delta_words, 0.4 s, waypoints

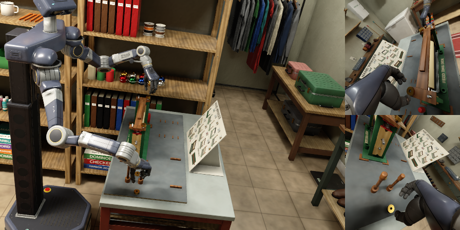R -20 1012 1267, 0 100 1, 65 -1 76, 40, tips 14 20 124, 24 74 126, 6 74 125, -10 40 66, -22 39 59. L -26 837 1894, 1 100 2, -64 -1 77, 35, tips 15 -21 124, 23 -72 125, 7 -72 125, -10 -40 66, -21 -39 60. Base. Camera 1114, 7 46 89, 99 -14 0

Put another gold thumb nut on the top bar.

R right 1 down 71 near 4 tipnear 1t500500500i500500500m500500500r500500499l500500499 L right 0 tipaway 0 open 1t500500500i500500500r500500500l500500500 B500500500
